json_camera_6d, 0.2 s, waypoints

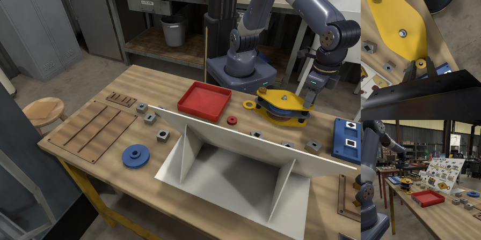R 428 -61 742, 6 71 70, 73 -51 46, 26. Camera 607, -6 -71 -70
{"arm": {"position": [0.428, -0.061, 0.742], "rotation": [-0.685, -0.484, 0.545, 0.726, -0.515, 0.456], "gripper": 0.026}}

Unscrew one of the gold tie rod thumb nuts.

{"arm": {"position": [0.428, -0.061, 0.741], "rotation": [-0.986, 0.147, -0.076, -0.157, -0.688, 0.708], "gripper": 0.000}}
